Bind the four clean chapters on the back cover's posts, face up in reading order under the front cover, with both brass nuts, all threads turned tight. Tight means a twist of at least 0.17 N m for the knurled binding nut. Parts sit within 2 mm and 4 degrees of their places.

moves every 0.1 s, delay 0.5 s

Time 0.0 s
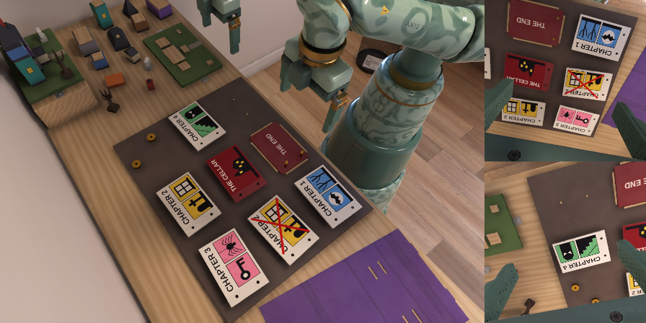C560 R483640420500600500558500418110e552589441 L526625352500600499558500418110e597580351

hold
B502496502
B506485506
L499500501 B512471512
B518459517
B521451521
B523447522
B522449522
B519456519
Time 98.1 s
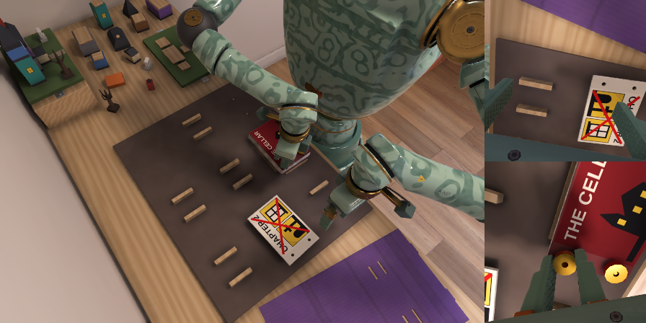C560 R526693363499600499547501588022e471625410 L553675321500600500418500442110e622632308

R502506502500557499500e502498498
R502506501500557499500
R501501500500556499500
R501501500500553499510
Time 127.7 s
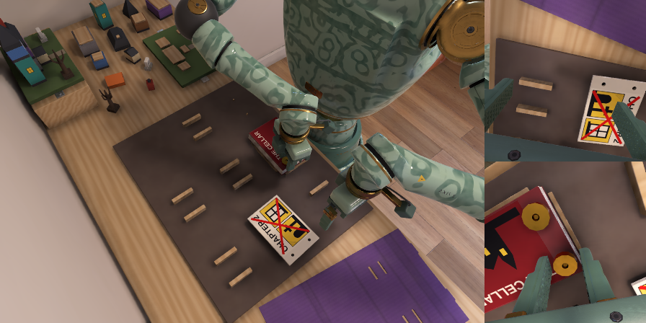C560 R526695364500600500537500407032e472615406 L553675321500600500418500442110e622632308

R501500500500443500500
R500500501500444500500
R500500500500444501500e500511504
R500500500500444501500
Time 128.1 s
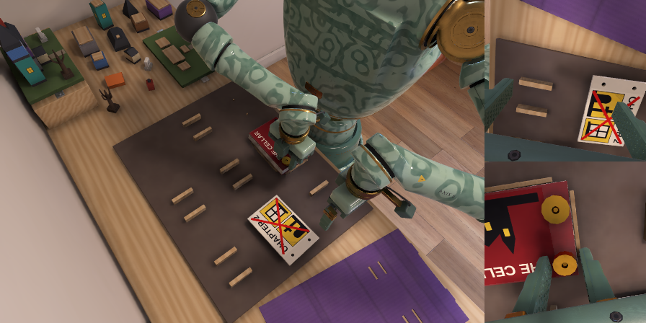C560 R526695365500600500580500440032e471619407 L553675321500600500418500442110e622632308

R500500501500444500500
R500500501500444500500
R500500501500443500500
R501499500500443501500
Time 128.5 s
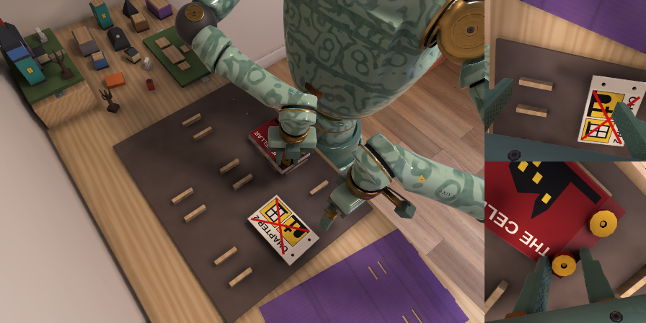C560 R526695364501600500600500509032e471622408 L553675321500600500418500442110e622632308

R501499500500444501500e502510503
R501500500500444500500
R500500500500444500500
R500500500500444500500
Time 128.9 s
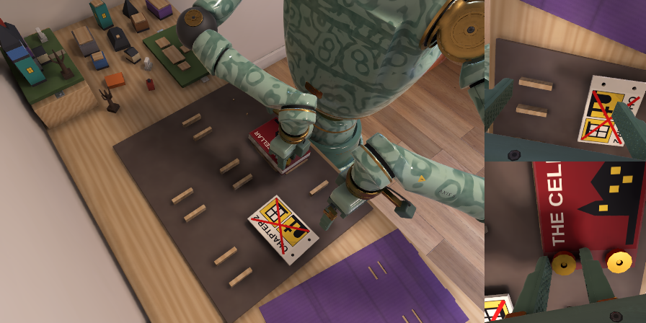C560 R526695365500600500560500580032e471626410 L553675321500600500418500442110e622632308

R500499500500444500500
R500500501500444500500
R500500501500444500500
R500500500500444500500e502510503
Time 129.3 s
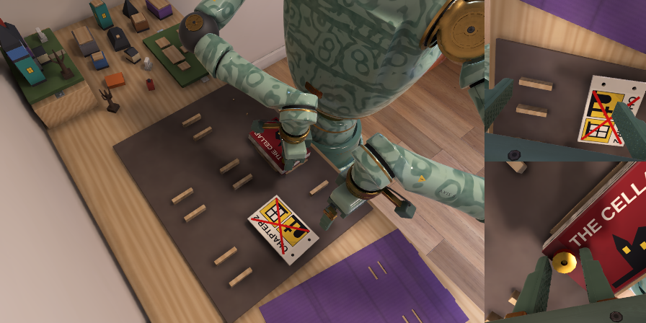C560 R526695364500600500481500598032e471629411 L553675321500600500418500442110e622632308

R500499500500444500500
R500500501500457500500
R501500501499478500500
hold
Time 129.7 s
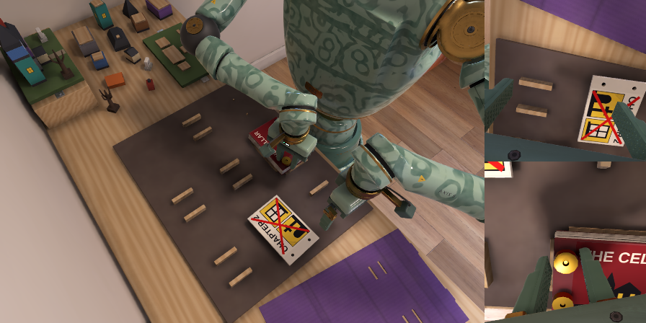C560 R526695364500600500414500551032e472632412 L553675321500600500418500442110e622632308

R500499500
R500499500500501500483
hold
hold
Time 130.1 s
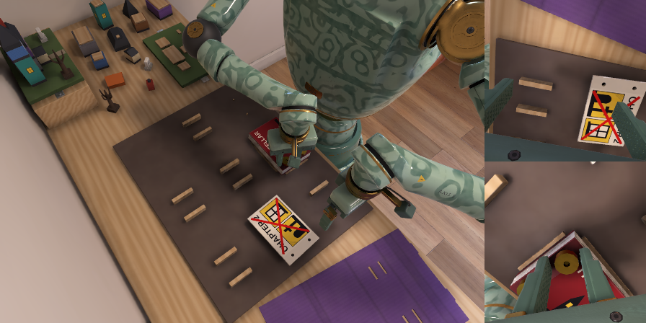C560 R526695364500600500403500477032e472635413 L553675321500600500418500442110e622632308

hold
R500500501500511500500
R500500501500531500500
R500500501500545500500
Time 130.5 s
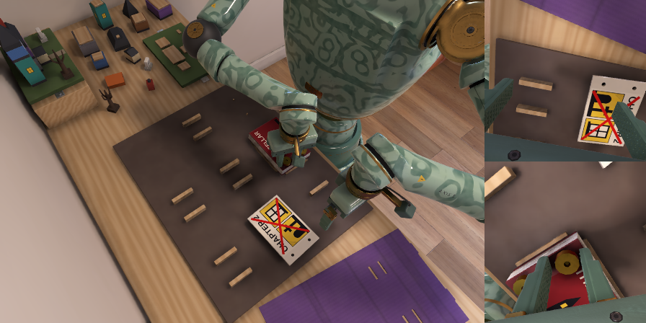C560 R526695364500600500404500472032e472635413 L553675321500600500418500442110e622632308

R500500501500550500500
R500500501500551500500
R500500501500551500500e500496499
R500500501500539500500
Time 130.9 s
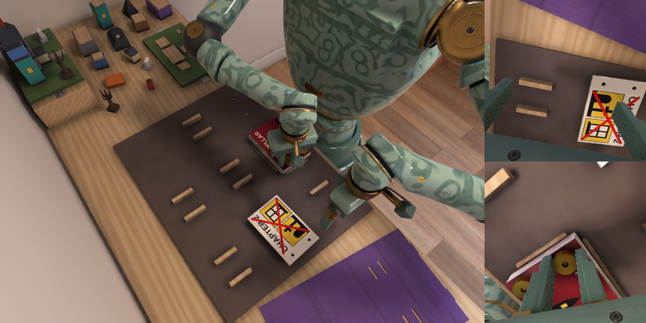C560 R526695364500600499402500478024e472635413 L553675321500600500418500442110e622632308

R500500501500519500500
R500500501500505500500
hold
hold
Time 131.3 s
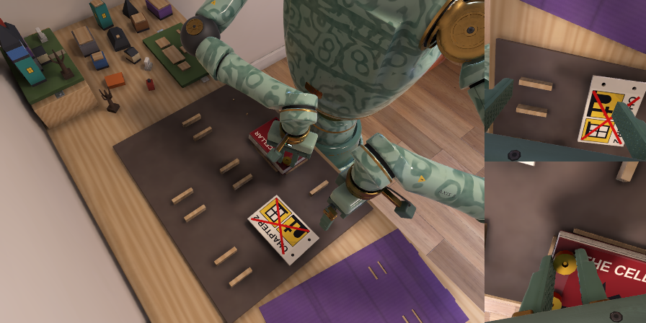C560 R526695364500600500412500548024e472632412 L553675321500600500418500442110e622632308

R500500501500519500500
R500500501500538500500
R500500501500546500500
R500500501500543500500
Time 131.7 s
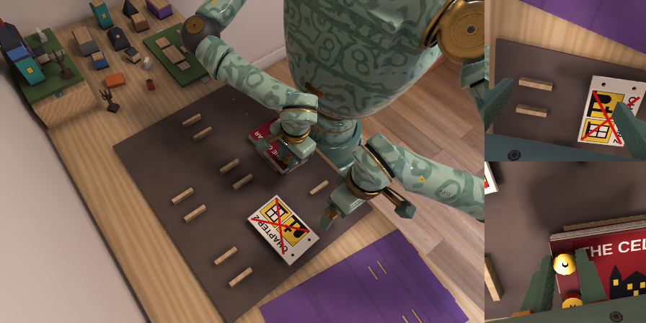C560 R526695364500600500434500575024e472631412 L553675321500600500418500442110e622632308

R500500501500527500500
R500500501499510500500
hold
hold
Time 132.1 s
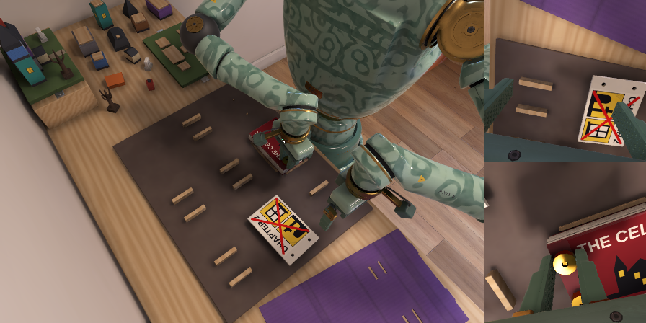C560 R526695364500600500458500591024e472630411 L553675321500600500418500442110e622632308

R500499501500519500500
R500499501500538500500
R500499501500545500500
R500499500500544500500
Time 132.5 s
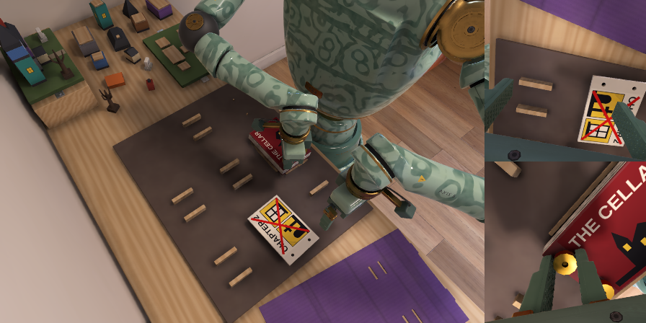C560 R526695364500600500498500600024e471628411 L553675321500600500418500442110e622632308

R500499500500528500500
hold
hold
hold
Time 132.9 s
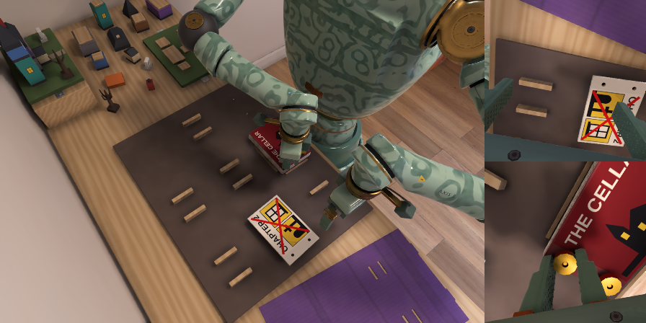C560 R526695364500600500526500597024e471627410 L553675321500600500418500442110e622632308

R500499501499519500500e499501501
R500499500499539500500
R500499500500546500500
R500499500500543500500
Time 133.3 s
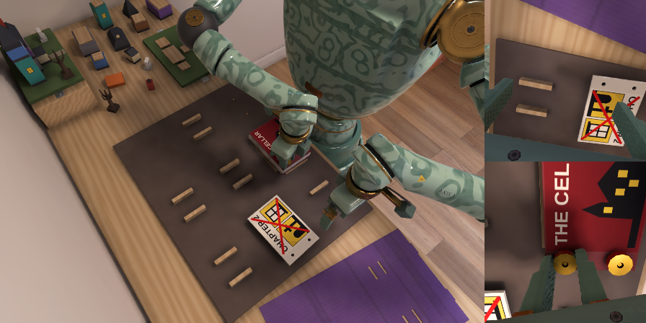C560 R526695364500600500563500578024e471625409 L553675321500600500418500442110e622632308

R500499500500527500500
R500499501500510500500
hold
hold
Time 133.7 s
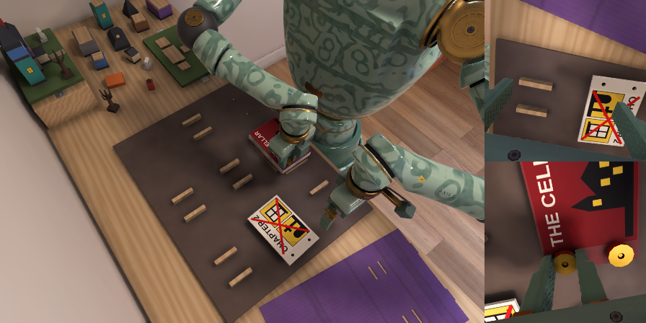C560 R526695364500600500582500557024e471625409 L553675321500600500418500442110e622632308

R501499500500517500500
R501499500500531500500
R501499500499523500500
R501499501499509500500
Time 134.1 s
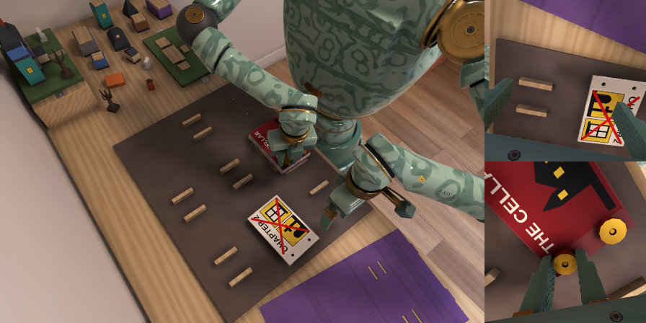C560 R526695364500600500598500520024e471622409 L553675321500600500418500442110e622632308

hold
hold
R501499501501500500514
hold
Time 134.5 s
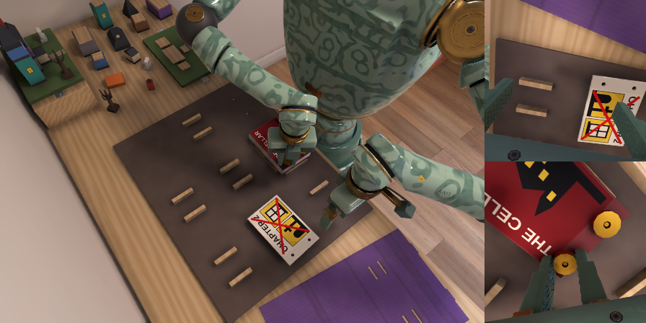C560 R526695364500600500600500497024e471621408 L553675321500600500418500442110e622632308

R500499500500500500500
hold
hold
hold
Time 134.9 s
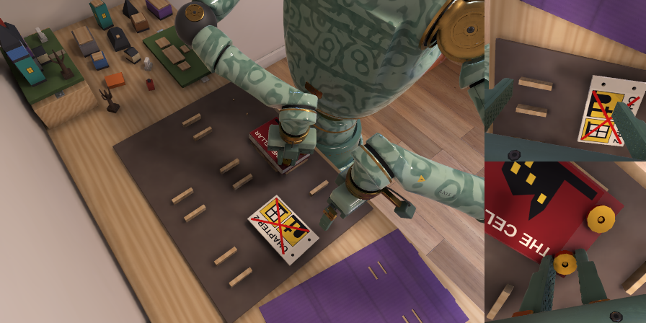C560 R526695364500600499599500490024e471621408 L553675321500600500418500442110e622632308

R500491500
R497482502
R486478509
R473478516
R464479520
R461480522e469487533
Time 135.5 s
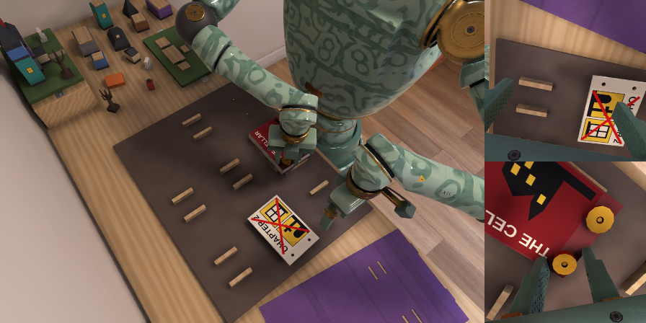C560 R526695364500600500599500490038e471621408 L553675321500600500418500442110e622632308

R463481522
R466483519
R475487515
R483491510
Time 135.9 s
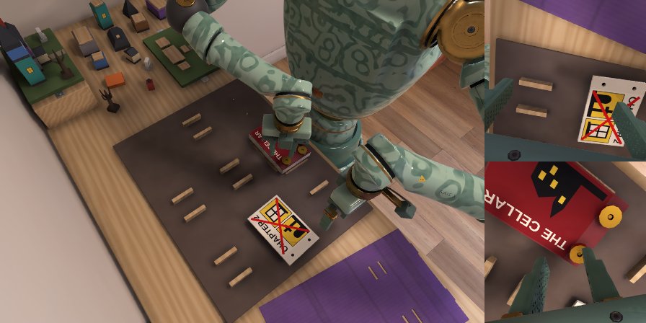C560 R520686368500600500599500490038e465614412 L553675321500600500418500442110e622632308

R492496505
hold
hold
hold
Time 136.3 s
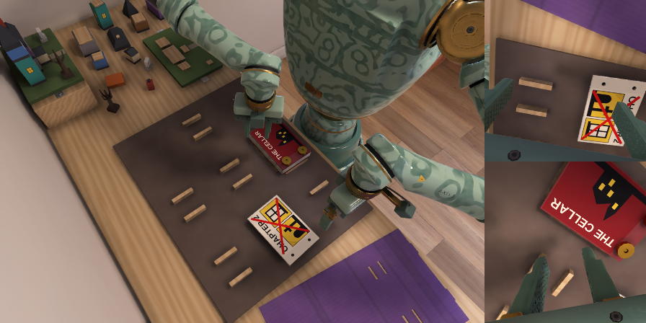C560 R503678377500600499600500490038e451607428 L553675321500600500418500442110e622632308

hold
hold
R499500500
hold
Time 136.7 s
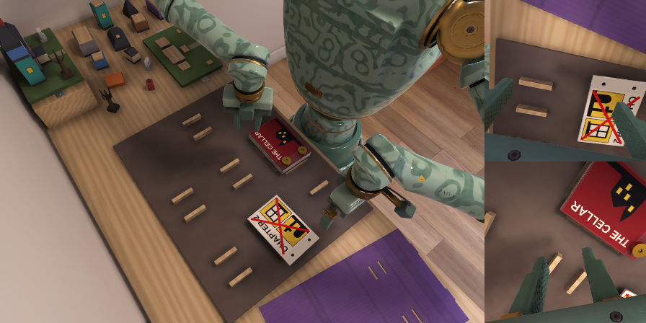C560 R500676379500600500600500490038e450606430 L553675321500600500418500442110e622632308

hold
hold
hold
hold
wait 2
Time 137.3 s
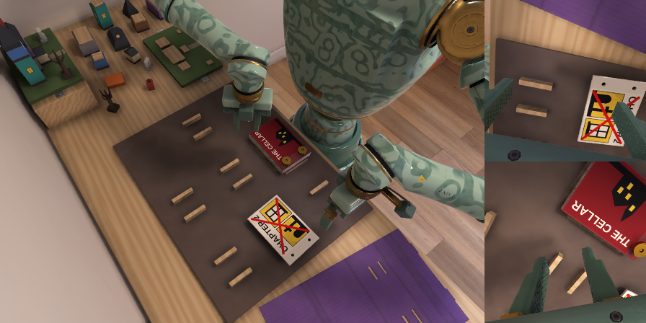C560 R499676379499600500600501490038e450606430 L553675321500600500418500442110e622632308

hold
hold
hold
hold
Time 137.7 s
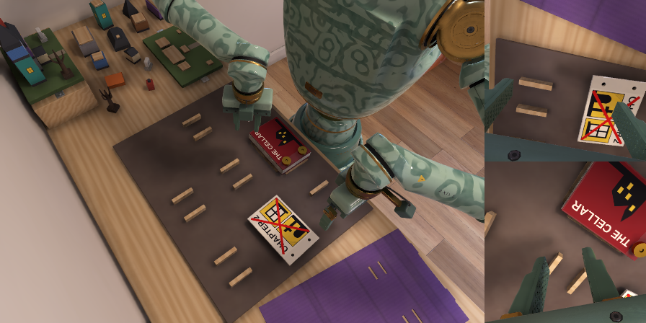C560 R499676379499600500600501490038e450606430 L553675321500600500418500442110e622632308

hold
hold
hold
hold
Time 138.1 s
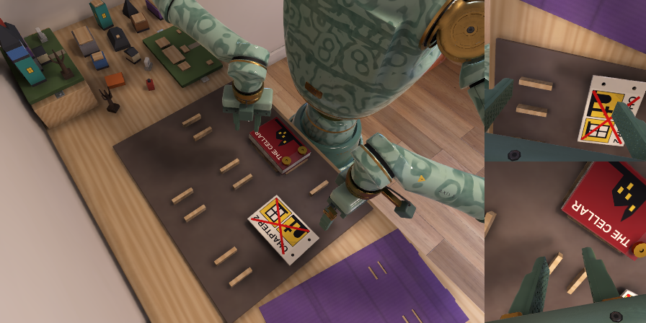C560 R499676379499600500600500490038e450606430 L553675321500600500418500442110e622632308

done
